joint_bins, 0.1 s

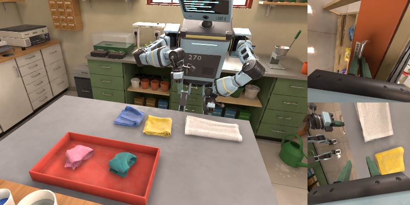R joints 97 30 -66 97 81 -97 -28, 519 -112 975, 3 18 -98, 100 0 3, 44. L joints 104 10 -141 110 -164 75 48, 444 96 724, 69 1 -72, 72 0 69, 9. Torso joints 436. Base. Camera 1545 -48 1476, -84 -18 -50, -22 97 2

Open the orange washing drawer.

128 128 128 128 128 128 128 101 127 129 128 132 126 130 130 9 128 128 128 128
